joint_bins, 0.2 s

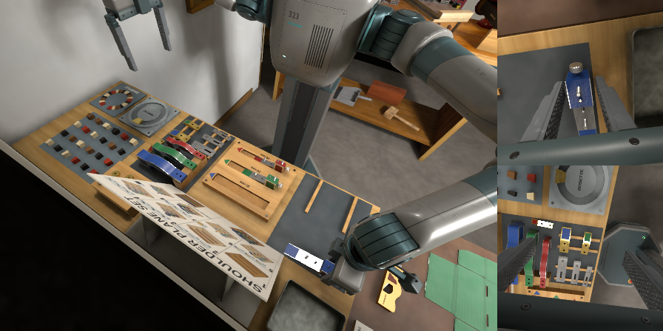R joints 130 67 -108 121 -66 99 -35, 449 -371 288, 0 0 -100, -100 1 0, 128. L joints 94 48 -107 89 -87 76 -51, 655 351 35, 0 0 -100, 100 -2 0, 45. Torso joints 731. Base. Camera 870 211 649, -51 -28 -81, -51 86 3

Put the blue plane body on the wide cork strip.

128 128 128 128 128 128 128 255 128 128 128 128 128 128 128 89 128 128 128 128
